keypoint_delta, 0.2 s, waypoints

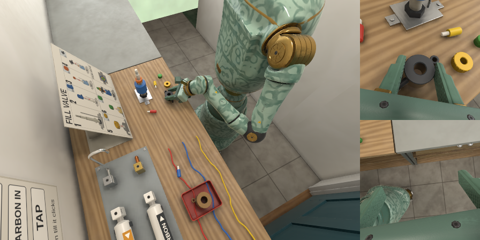R -29 431 982, -39 90 -19, -50 -4 86, 110. L -52 695 517, -75 62 22, 28 0 96, 43. Base. Camera 725, 0 88 47, 100 -1 0

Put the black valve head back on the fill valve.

R500500500 L498484500497501490503501510 B500500500
